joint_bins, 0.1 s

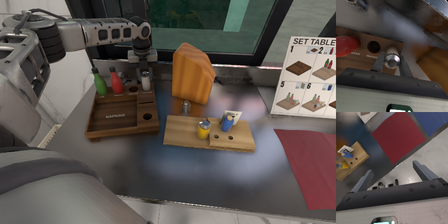R joints 133 72 -113 139 -92 81 -114, 366 -247 255, 43 0 -90, 0 -100 0, 110. L joints 89 55 -99 67 88 -78 53, 533 433 94, 7 7 -100, 66 -76 -1, 37. Torso joints 472. Base. Head 32 47. Camera 107 43 474, 58 37 -73, 54 -84 0

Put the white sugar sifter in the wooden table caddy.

126 128 131 128 129 129 128 255 128 127 124 126 130 132 128 72 127 128 128 128 128 128
